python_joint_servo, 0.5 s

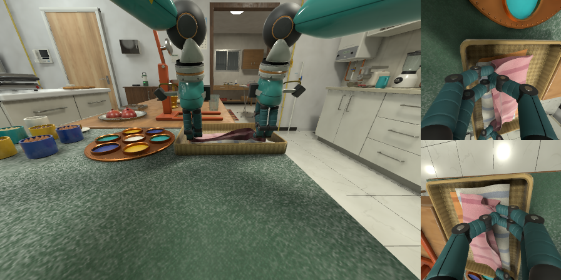R joints 103 57 -77 98 75 -77 -114, 582 -142 49, 26 -1 -97, -97 -1 -26, 0, tips 0 6 139, 12 16 145, -12 15 145. L joints 129 42 -110 95 -89 56 80, 560 40 45, 25 -1 -97, 97 0 25, 0, tips 0 3 139, 12 -3 141, -12 10 141. Torso joints 396. Base. Head 0 22. Camera 190 0 179, 93 0 -38, 0 -100 0
right.servo_j([1.800, 0.995, -1.351, 1.713, 1.313, -1.341, -1.982])
right.gripper.move(0.000)
right.move_thumb(0.000, 0.006, 0.139)
right.move_index(0.012, 0.016, 0.145)
right.move_middle(-0.012, 0.015, 0.145)
left.servo_j([2.250, 0.730, -1.923, 1.655, -1.546, 0.983, 1.394])
left.gripper.move(0.000)
left.move_thumb(0.000, 0.003, 0.139)
left.move_index(0.012, -0.003, 0.141)
left.move_middle(-0.012, 0.010, 0.141)
torso.move(0.396)
base.move(0.000, 0.000, 0.000)
head.move(-0.002, 0.385)

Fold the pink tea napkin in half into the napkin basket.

right.servo_j([1.799, 1.001, -1.343, 1.728, 1.364, -1.372, -1.987])
right.move_thumb(0.000, 0.025, 0.125)
right.move_index(0.012, -0.004, 0.136)
right.move_middle(-0.012, -0.004, 0.136)
left.servo_j([2.242, 0.733, -1.905, 1.646, -1.486, 1.010, 1.349])
left.move_thumb(0.000, -0.014, 0.128)
left.move_index(0.012, 0.007, 0.136)
left.move_middle(-0.012, 0.024, 0.132)
head.move(0.000, 0.383)
